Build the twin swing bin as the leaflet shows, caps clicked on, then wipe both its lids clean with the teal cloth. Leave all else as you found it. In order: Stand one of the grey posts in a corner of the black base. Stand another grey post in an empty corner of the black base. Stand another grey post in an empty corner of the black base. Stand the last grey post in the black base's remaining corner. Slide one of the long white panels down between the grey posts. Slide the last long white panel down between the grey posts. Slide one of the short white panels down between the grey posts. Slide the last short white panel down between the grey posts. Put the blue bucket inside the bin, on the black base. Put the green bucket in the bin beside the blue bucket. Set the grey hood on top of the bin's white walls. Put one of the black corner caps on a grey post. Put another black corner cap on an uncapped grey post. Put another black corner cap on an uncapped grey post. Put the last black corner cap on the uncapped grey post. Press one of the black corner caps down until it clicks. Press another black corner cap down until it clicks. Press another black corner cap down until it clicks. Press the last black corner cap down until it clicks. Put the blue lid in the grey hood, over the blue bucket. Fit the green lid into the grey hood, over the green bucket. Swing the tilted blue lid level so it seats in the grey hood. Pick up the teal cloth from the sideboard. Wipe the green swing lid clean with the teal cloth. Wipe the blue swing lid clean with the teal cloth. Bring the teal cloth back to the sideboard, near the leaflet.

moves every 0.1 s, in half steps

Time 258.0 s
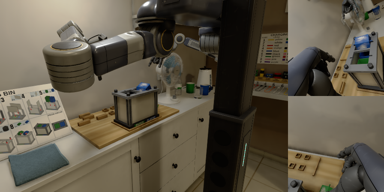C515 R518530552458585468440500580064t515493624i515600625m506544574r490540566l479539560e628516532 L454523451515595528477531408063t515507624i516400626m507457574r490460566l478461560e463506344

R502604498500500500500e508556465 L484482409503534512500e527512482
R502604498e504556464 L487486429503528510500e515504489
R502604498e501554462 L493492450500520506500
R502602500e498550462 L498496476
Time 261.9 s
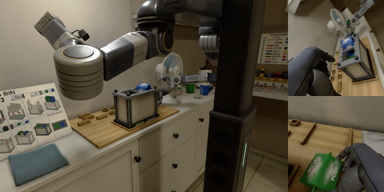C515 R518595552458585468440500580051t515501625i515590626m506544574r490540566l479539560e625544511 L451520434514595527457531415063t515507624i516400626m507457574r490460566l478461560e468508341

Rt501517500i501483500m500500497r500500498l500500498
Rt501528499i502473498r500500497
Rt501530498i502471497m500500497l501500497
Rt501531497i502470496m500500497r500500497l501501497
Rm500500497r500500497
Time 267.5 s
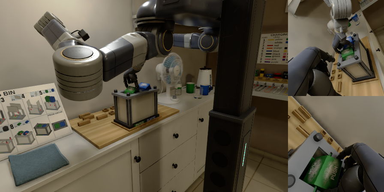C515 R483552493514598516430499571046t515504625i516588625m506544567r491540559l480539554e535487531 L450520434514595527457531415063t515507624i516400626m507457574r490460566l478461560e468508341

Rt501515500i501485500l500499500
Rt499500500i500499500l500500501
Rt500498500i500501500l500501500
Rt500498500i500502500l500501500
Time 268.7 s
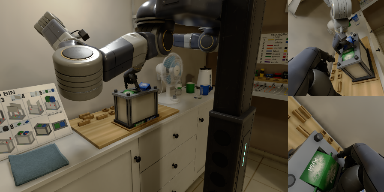C515 R483553493514598515430499571064t515493624i515601625m506544574r490540565l478539559e535487531 L450520434514595527457531415063t515507624i516400626m507457574r490460566l478461560e468508341

hold
hold
hold
hold
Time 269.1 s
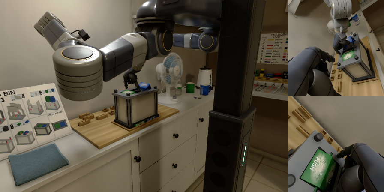C515 R483553493514598515430499571064t515493624i515600625m506544574r490540566l478539559e535487531 L450520434514595527457531415063t515507624i516400626m507457574r490460566l478461560e468508341

Rl500500501
hold
R502490500
R502476500
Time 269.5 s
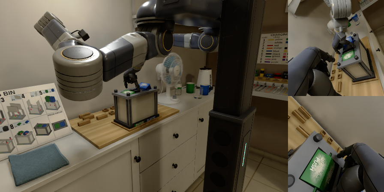C515 R483552493514598515430499571064t515493624i515600625m506544574r490540566l478539560e535487531 L450520434514595527457531415063t515507624i516400626m507457574r490460566l478461560e468508341

R504458500
R504442500e504466498
R504440500
R504454500e504468496
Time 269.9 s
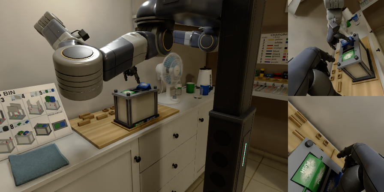C515 R483540493514598515430499571064t515493624i515600625m506544574r490540566l478539560e536481532 L450520434514595527457531415063t515507624i516400626m507457574r490460566l478461560e468508341

R504474500e504472496
R502488500
hold
hold
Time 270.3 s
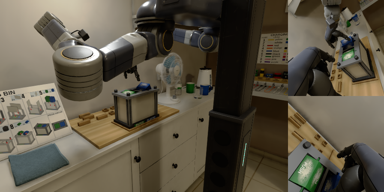C515 R483537493514598516430499571064t515493624i515600625m506544574r490540566l478539560e537477531 L450520434514595527457531415063t515507624i516400626m507457574r490460566l478461560e468508341

hold
hold
hold
R504500500
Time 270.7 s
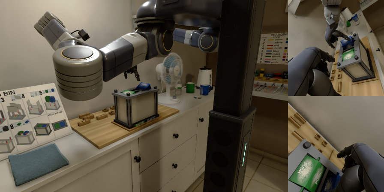C515 R483537493514598516430499571064t515493624i515600625m506544574r490540566l478539560e537477531 L450520434514595527457531415063t515507624i516400626m507457574r490460566l478461560e468508341

hold
hold
hold
hold
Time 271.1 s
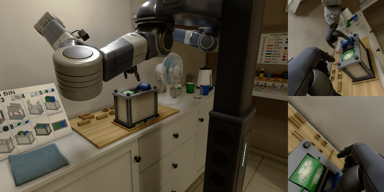C515 R483538493514598515430499571064t515493624i515600625m506544574r490540566l478539560e537477531 L450520434514595527457531415063t515507624i516400626m507457574r490460566l478461560e468508341

hold
hold
R515496511502500498500
R528494524504500496500
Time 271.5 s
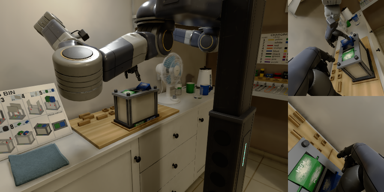C515 R484537494515598516430499571064t515493624i515600625m506544574r490540566l478539560e537477532 L450520434514595527457531415063t515507624i516400626m507457574r490460566l478461560e468508341

R543494541505500492500
R556492554509500489500e546482529
R560490560509500489500e554476529
R558492554509500489500e552482525
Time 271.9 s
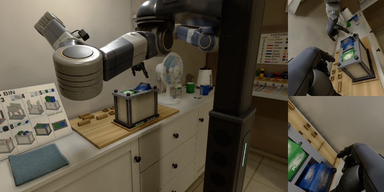C515 R494536505521595522430499571064t515493624i515600625m506544574r490540566l478539560e547473538 L450520434514595527457531415063t515507624i516400626m507457574r490460566l478461560e468508341

R541500537505500492500e535494516
R521508521504500494500
R511508507
hold
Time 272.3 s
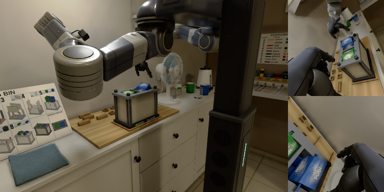C515 R500537511526593525430500571064t515493624i515600625m506544574r490540566l478539560e552473540 L450520434514595527457531415063t515507624i516400626m507457574r490460566l478461560e468508341

hold
hold
R502514500
R502532500
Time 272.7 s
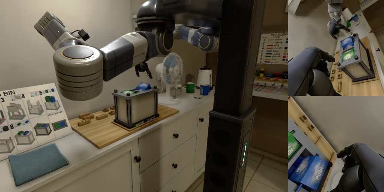C515 R500539511526593525430501571064t515493624i515600625m506544574r490540566l478539560e552474540 L450520434514595527457531415063t515507624i516400626m507457574r490460566l478461560e468508341

R502546500
R502550500e488524499
R504544500e492518501
R504534500
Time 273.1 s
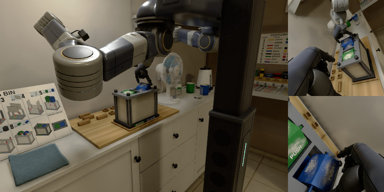C515 R500548511526593525430501571064t515493624i515600625m506544574r490540566l478539560e550479540 L450520434514595527457531415063t515507624i516400626m507457574r490460566l478461560e468508341

R504518500
hold
R502498500
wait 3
Rt500506500i500494500
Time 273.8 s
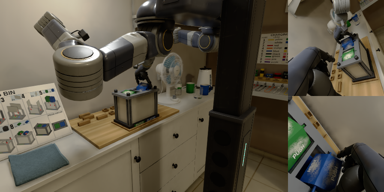C515 R500551511526593525430500571063t515493624i515600625m506544574r490540566l478539560e549480540 L450520434514595527457531415063t515507624i516400626m507457574r490460566l478461560e468508341

hold
hold
Rt500505500i500495500
Rt500505500i500495500
Rt500505500i500494500
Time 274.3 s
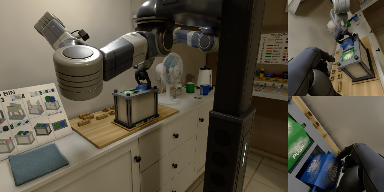C515 R500551511526593525430500571051t515501624i515592625m506544574r490540566l478539560e549480540 L450520434514595527457531415063t515507624i516400626m507457574r490460566l478461560e468508341

Rt500505501
Rt500516501i500484501m500500498r500500498l501500498
Rt501528499i501473499m500500497r500500497
Rt501531498i502470498m500500497l501501497
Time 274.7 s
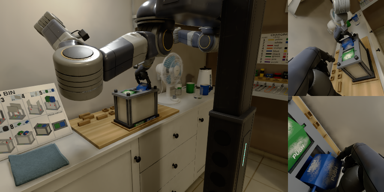C515 R500550511526593525430500571048t515504625i515589626m506544571r490540564l479539558e549480540 L450520434514595527457531415063t515507624i516400626m507457574r490460566l478461560e468508341

Rt501531497m500500497r500500497l501500497
Rm500500497r500500497
Rm500500497l500500498
Rt502529497i502471497m500500497r500500497l500500498
hold
Rm500500498l501499500
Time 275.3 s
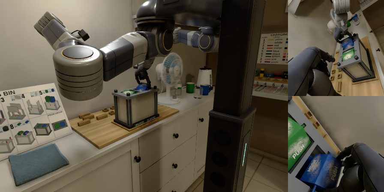C515 R500551511526593525430500571046t515505625i515589626m506544567r491540559l479539554e549480540 L450520434514595527457531415063t515507624i516400626m507457574r490460566l478461560e468508341

hold
Rl501499500
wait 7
R504498496498500504500
R504496494496500506500
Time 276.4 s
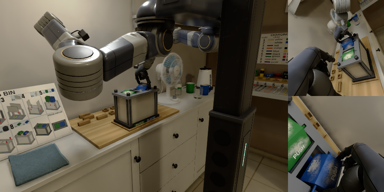C515 R500550510524594524430500571046t515505625i515589626m506544566r491540559l480538554e549480541 L450520434514595527457531415063t515507624i516400626m507457574r490460566l478461560e468508341

R504500496496498506500
R502508498
R502512498
R502510500
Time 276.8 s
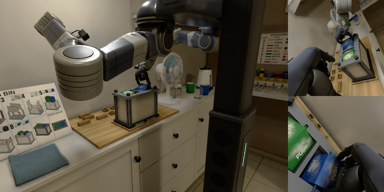C515 R500552510522595523429499571046t515505625i515589626m506544566r491540559l480538554e550481541 L450520434514595527457531415063t515507624i516400626m507457574r490460566l478461560e468508341

hold
R504500500
hold
hold
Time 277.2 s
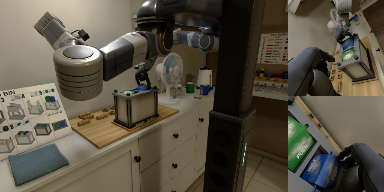C515 R500552510522595523429499571046t515505625i515589626m506544566r491540559l480538554e550482541 L450520434514595527457531415063t515507624i516400626m507457574r490460566l478461560e468508341

Rt501522499i501478499l500499500 L490514495498492500500
Rt500507500i500493500l500499500 L473532486496484500500
Rt500499500i500501500l500501500 L459548479494474498500
Rt500498500i500502500l500501500 L450558473492468499500e529516486
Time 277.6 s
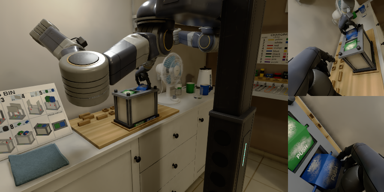C515 R500552510522595523429499571049t515503625i515591626m506544566r491540559l479538554e550482541 L443528431511596526470528409063t515507624i516400626m507457574r490460566l478461560e472511340

Rt500497500i500503500 L446564471490464499500e527508486
Rt500497500i500503500 L444566472490464501500
Rt500492500i500508500m500500504r500500502l500500502 L442564472490464501500
Rm500500506l500500503 L444564472490464499500
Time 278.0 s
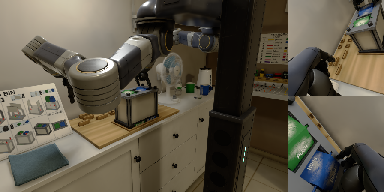C515 R500552510522595523429499571060t515496625i515598626m506544568r491540560l479538555e550482541 L430543424506598521496521402063t515507624i516400626m507457574r490460566l478461560e477514338

Rm500500506r499501504 L444566472490462499500e512508497
R502496500m500500504r499500504 L444564472490464501500e508504497
R504480500m500500503r500500504l501500502 L444564472488464501500
R504462504r500500502e512476503 L442564472490464501500
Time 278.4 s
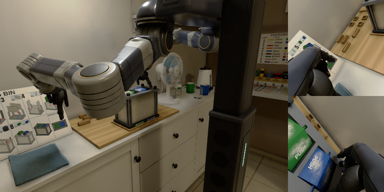C515 R500551510522595523429499571063t515493625i515600625m506543573r490540564l479538557e550481541 L418556418503599515520514403063t515507624i516400626m507457574r490460566l478461560e479516337

R505448522498492502500r500500502e543464513 L442564472490464501500
R509442542496482506500l500501501e584460527 L444564474490464501500
R512454561493474509500 L444564474490464501500
R513468573493468509500 L444564474490464501500
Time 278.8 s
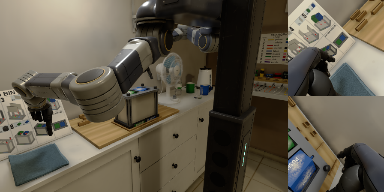C515 R501539520515596522419499559063t515493625i515600625m506544574r490540566l479539559e567474546 L403573411501600508549506413063t515507624i516400626m507457574r490460566l478461560e477519339

R515476575493466511500l500500501 L444564474490464501500e475506518
R515476571493466511500e635542511 L444562474490464501500
R520476563493468511500e624552500 L455550479492470501500
R528476556493468511500 L469534486494480500500
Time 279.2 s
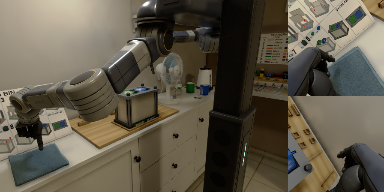C515 R503534535502598519407495537063t515493625i515600625m506544574r490540566l479539560e596480549 L392585406500600501568501427063t515507624i516400626m507457574r490460566l478461560e473521343

R537478546493466511500 L484514493496490500500
R544478535493466511500
R552478525493468511500 L502498498
R557480516493468511500
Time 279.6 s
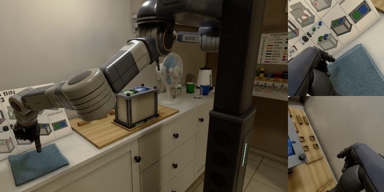C515 R513529542491599512402489514063t515493625i515600625m506544574r490540566l479539560e619487542 L390587405501600500570500429063t515507624i516400626m507457574r490460566l478461560e471521344

R565482506493466511500
R570482495493466511500
R575482489493466509500e561554448
R579484485493466509500e547552449 L502498500
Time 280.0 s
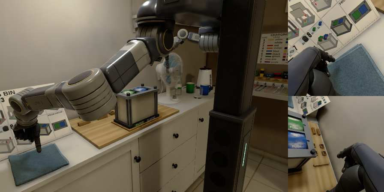C515 R526526541482598504402482493063t515493625i515600625m506544574r490540566l479539560e634499531 L390587405500600500570500429063t515507624i516400626m507457574r490460566l478461560e471521344

R579484485493466509500e539550451
R579484483493466509500e529546456
R579484483493464509500e522540463
R577484483493466509500e516528469
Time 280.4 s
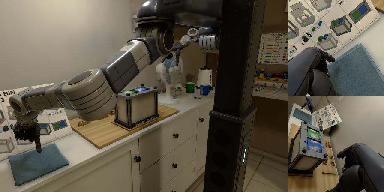C515 R544521537473596493410472467063t515493625i515600625m506544574r490540566l479539560e642510520 L390587405500600500570500429063t515507624i516400626m507457574r490460566l478461560e471521344

R563488488492472505500
R546492491494478502500
R526496494
hold
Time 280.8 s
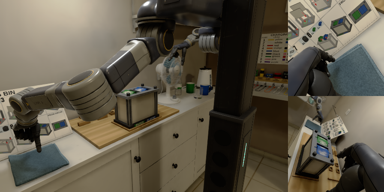C515 R552520535471595487415468458063t515493625i515600625m506544574r490540566l479539560e644513517 L390587405500600500570500429063t515507624i516400626m507457574r490460566l478461560e471521344

hold
R502502498500498498500
hold
R502500498
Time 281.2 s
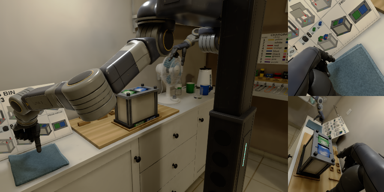C515 R552520535472595486415469457063t515493625i515600625m506544574r490540566l479539560e643512517 L390587405500600500570500429063t515507624i516400626m507457574r490460566l478461560e471521344

hold
Li499500500
Li500499500m499500502
Lt500502500i502498499m499499515r500501505l501500502
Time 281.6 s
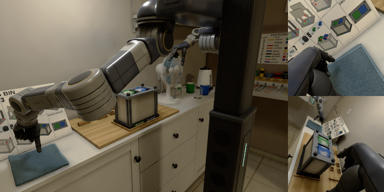C515 R552520535472595486415469457063t515493625i515600625m506544574r490540566l479539560e643512517 L390587405500600500570500429063t515507624i515400626m506457575r490460566l478461560e471521344

Lt500504499i504496499m498482538r499495532l502503517
Lt500505499i505494499m498450548r496467553l498485542
Lm499441535r498439548l493452545
Lm500453514r500444525l491437526
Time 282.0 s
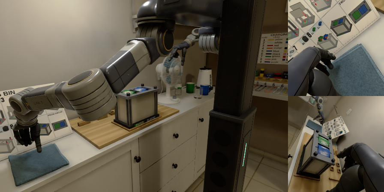C515 R552520535472595486415469457063t515493625i515600625m506544574r490540566l479539560e643512517 L390587405500600500570500429096t515512623i520395624m504407626r488419623l475435608e471521344

Lm500479501r498463504l494452504
Lm500492499r500484498l499475493
Lt500499501i500503501m500501500r499497499l501496498
L502508500t500491501i500509501m500510499r500509499l501501501
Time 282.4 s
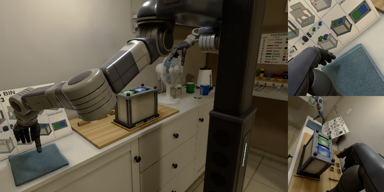C515 R552520535472595486415469457063t515493625i515600625m506544574r490540566l479539560e643512517 L390587405500600500570500429096t515512623i521396625m504396625r488396622l472400604e471521344

L502524500t500489501m500511500l501505503
L502536500t500493501i500506500m500505500r500504500l500504502
L502540500i500503500m500503500r500501500l500501501
L502540498m500501500l500501500
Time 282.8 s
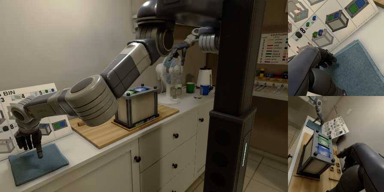C515 R552520535472595486415469457063t515493625i515600625m506544574r490540566l479539560e643512517 L390595405501600500570500429083t515502626i521405625m504405625r488404622l472405607e471525346

L502534498
L502528500t500500499r500501500
L502524500i500502500m500501500e498508506
L502520500t500492501i500505500m500503500e498506506
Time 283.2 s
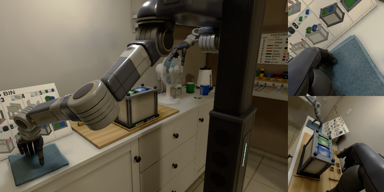C515 R552520535472595486415469457063t515493625i515600625m506544574r490540566l479539560e643512517 L391601405500600500570500429081t515503625i521406625m504406625r488405622l472405606e472528348

L500518498t500499500i500501500m500501500e500508506
L500512498t500499500i501498500m500499500e500506504
L502504500
hold
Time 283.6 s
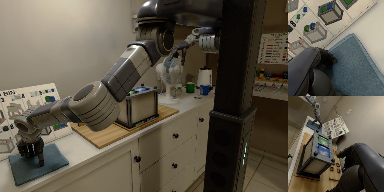C515 R552520535472595486415469457063t515493625i515600625m506544574r490540566l479539560e643512517 L390603405500600500570500429078t515500625i521406625m504406625r488405622l472405606e471530349

Lt499502499i500498500
Lt500501499i500501500m499501500r500501500l500504502
Lt500497500i500504500m500505501r500505500l500513503
Lt500494500m500505500
Li500505500m500505500r500505500l500508501
